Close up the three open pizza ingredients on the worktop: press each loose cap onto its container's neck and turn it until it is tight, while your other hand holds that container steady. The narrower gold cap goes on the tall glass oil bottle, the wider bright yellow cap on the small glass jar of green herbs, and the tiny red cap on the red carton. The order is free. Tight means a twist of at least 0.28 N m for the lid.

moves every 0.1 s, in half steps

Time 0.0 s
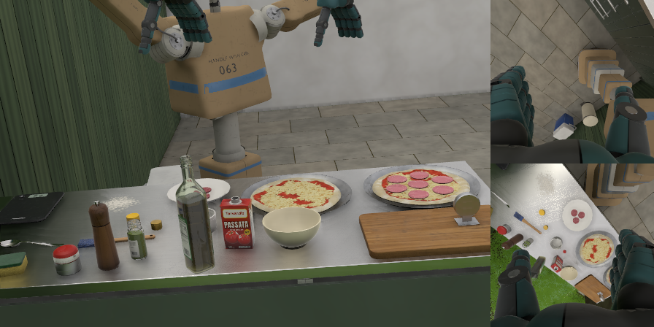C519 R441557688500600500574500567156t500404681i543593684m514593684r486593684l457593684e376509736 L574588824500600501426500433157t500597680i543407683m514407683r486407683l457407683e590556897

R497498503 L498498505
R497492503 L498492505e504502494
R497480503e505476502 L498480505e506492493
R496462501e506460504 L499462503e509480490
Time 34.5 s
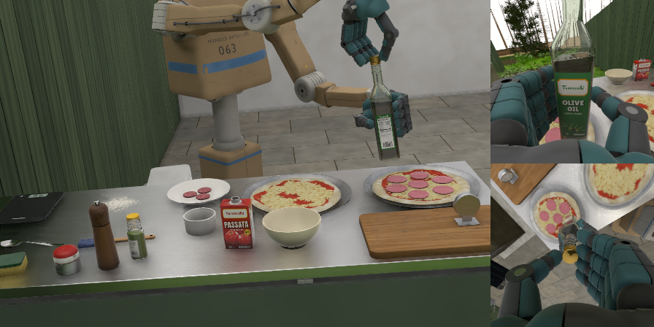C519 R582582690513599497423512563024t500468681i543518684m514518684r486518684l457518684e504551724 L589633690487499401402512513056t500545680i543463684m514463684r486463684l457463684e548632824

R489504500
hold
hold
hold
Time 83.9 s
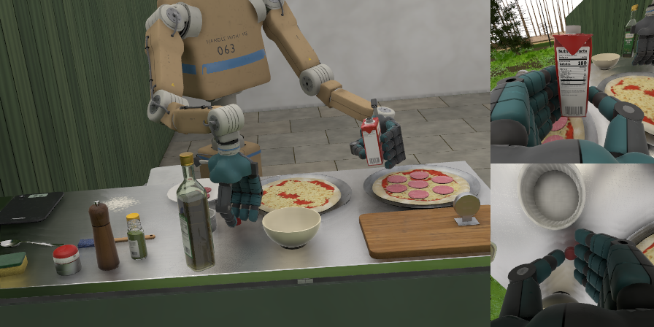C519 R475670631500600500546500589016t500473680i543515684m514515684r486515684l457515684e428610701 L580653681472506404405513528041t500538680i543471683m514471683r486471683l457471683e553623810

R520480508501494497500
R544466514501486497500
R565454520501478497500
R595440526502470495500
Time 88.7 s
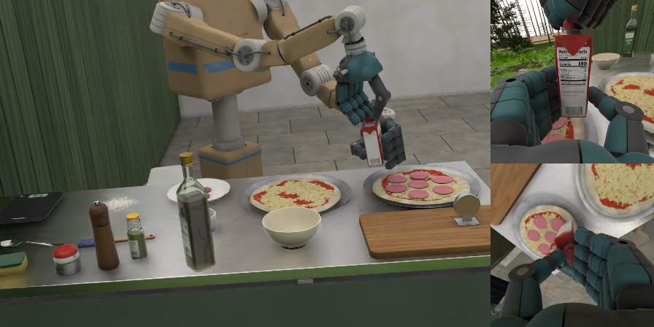C519 R575621679515599502429509570015t500474680i543515684m514515684r486515684l457515684e495579719 L581653681472506404405513528041t500538680i543471683m514471683r486471683l457471683e552624810

hold
hold
R495496504
hold
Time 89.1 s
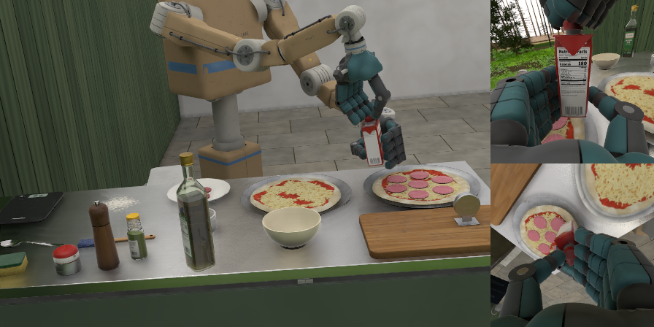C519 R575621679515599502429509570015t500474680i543515684m514515684r486515684l457515684e495579719 L581653681472506404405513528041t500538680i543471683m514471683r486471683l457471683e552624810

Rt500501500i500499500l500499500
R495498504t500501500i500499500m500499500r500499500l500499500
Rt500499500i500501500m500501500r500501500l500501500
R495498504t500498500i500502500m500502500r500502500l500502500
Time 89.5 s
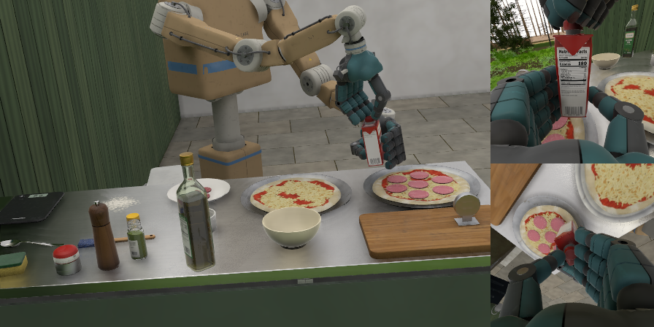C519 R575621679515599502429509570015t500474680i543515684m514515684r486515684l457515684e495579719 L581654682472506404405513528041t500538680i543471683m514471683r486471683l457471683e552624810

R495498504t500497500i500503500m500503500r500503500l500503500
R497500503t500497500i500503500m500503500r500503500l500503500
R499500503t500496500i500504500m500504500r500504500l500504500
R499500503t500498500m500504500
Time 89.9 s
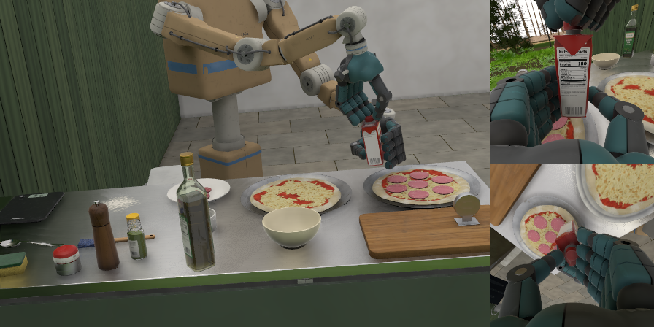C519 R575622679515599503429509570023t500470680i543519684m514519684r486519684l457519684e496578719 L581654682472506404405513528041t500538680i543471683m514471683r486471683l457471683e552624810

R496500501t500500499
Rt500502500m500502500
Rt500503500
hold
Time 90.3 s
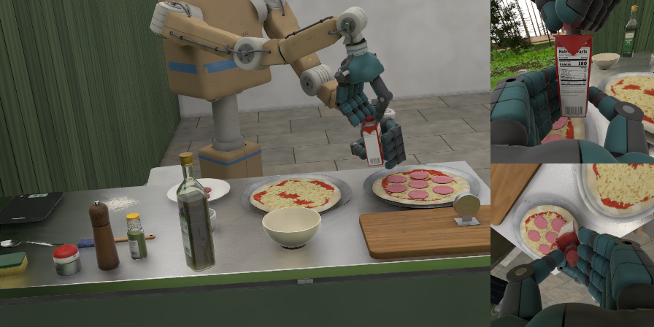C519 R576622678515599503429509570024t500471680i543521684m514521684r486521684l457521684e496578719 L581653682472506404405513528041t500538680i543471683m514471683r486471683l457471683e552624810

hold
hold
Rm500501499
R493498503
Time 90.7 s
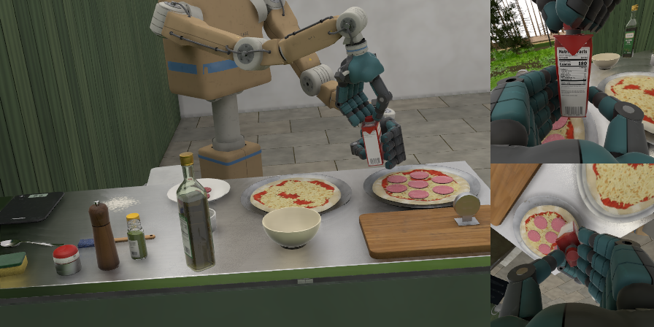C519 R576622678515599502429509570022t500473680i543521684m514521684r486521684l457521684e496578719 L581654682472506404405513528041t500538680i543471683m514471683r486471683l457471683e552624810

R491498503
Rm500500499
Rm500499500
hold
